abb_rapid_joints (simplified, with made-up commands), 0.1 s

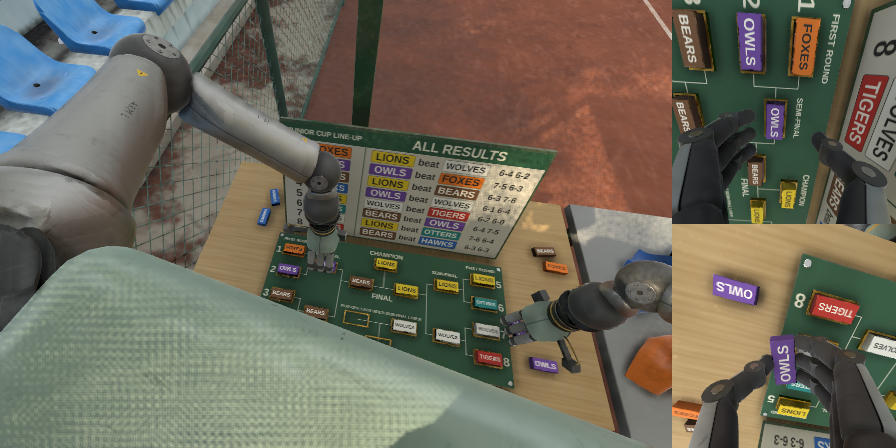R joints 81 63 -122 111 -52 -18 15, 381 -346 77, 0 0 -100, -48 88 0, 20, tips 0 -19 144, 23 19 147, 0 19 147, -23 19 147. L joints 84 30 -126 108 -54 -15 -8, 407 161 76, -2 0 -100, 99 16 -2, 64, tips 0 41 145, 23 -40 147, 0 -40 147, -23 -40 147. Torso joints 929. Base. Head 20 60. Camera 118 22 799, 46 17 -87, 34 -94 0
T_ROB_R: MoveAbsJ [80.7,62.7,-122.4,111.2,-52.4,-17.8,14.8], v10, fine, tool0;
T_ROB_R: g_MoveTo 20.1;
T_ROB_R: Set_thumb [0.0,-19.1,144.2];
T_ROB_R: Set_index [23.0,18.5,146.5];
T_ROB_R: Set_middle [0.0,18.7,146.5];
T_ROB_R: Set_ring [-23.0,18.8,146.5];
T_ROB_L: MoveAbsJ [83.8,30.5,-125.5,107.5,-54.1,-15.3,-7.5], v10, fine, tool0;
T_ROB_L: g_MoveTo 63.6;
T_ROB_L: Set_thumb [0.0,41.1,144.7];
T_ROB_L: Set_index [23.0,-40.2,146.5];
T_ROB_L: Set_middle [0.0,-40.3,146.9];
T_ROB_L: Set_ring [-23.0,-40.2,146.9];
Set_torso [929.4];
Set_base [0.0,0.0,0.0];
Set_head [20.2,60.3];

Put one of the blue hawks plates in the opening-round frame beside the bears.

T_ROB_R: MoveAbsJ [79.7,55.2,-122.6,115.7,-53.8,-21.6,14.2], v400, fine, tool0;
T_ROB_R: g_MoveTo 5.1;
T_ROB_R: Set_thumb [0.0,2.8,133.9];
T_ROB_R: Set_index [23.0,4.5,141.7];
T_ROB_R: Set_middle [0.0,6.2,142.5];
T_ROB_R: Set_ring [-23.0,5.4,142.0];
T_ROB_L: MoveAbsJ [83.2,41.1,-125.0,109.1,-53.9,-16.1,-16.9], v500, fine, tool0;
T_ROB_L: g_MoveTo 64.6;
T_ROB_L: Set_thumb [0.0,41.4,144.7];
T_ROB_L: Set_index [23.0,-40.0,146.5];
T_ROB_L: Set_middle [0.0,-40.9,146.9];
T_ROB_L: Set_ring [-23.0,-40.0,146.9];
Set_base [0.0,-0.1,0.0];
Set_head [20.0,60.2];
